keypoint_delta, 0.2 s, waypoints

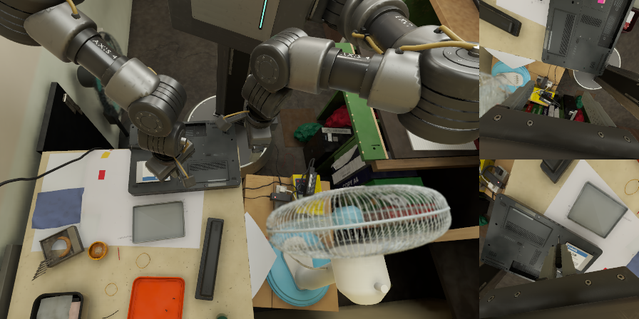R -105 669 230, 0 100 0, -65 0 -76, 10. L 90 602 298, -1 100 0, -11 0 99, 92. Base. Camera 1529, 9 92 37, 99 -10 0

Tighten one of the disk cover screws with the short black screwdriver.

R498503498499500491504501514 L500500500 B500500500
